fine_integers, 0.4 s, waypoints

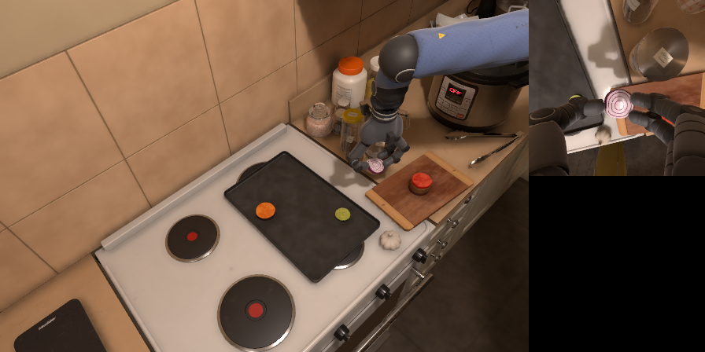R 735 -393 1029, 1 1 -100, -40 -92 -1, 36, tips 0 -30 159, 15 29 160, -15 29 161. Base. Camera 371 253 1836, 52 -39 -76, -68 -73 -10
73499,-39257,102934,-30683,6364,-169,3593,0,-2966,15868,1517,2874,16027,-1517,2880,16053,0,0,0

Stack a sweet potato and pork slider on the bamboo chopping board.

66642,-45171,101934,-30248,8475,-54,3217,0,-2675,15753,1517,2609,15904,-1517,2673,15997,0,-1,0
